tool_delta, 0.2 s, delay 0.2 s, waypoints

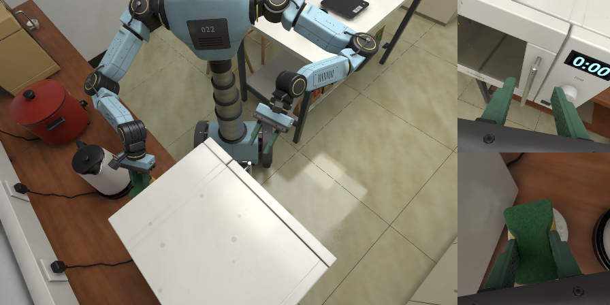R -404 810 302, -15 84 -52, -96 0 28, 38. L 21 703 375, -49 57 -66, -81 0 59, 46. Camera 969, -10 89 45, 99 11 0

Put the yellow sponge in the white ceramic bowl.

R491500538501500499499 L500500500
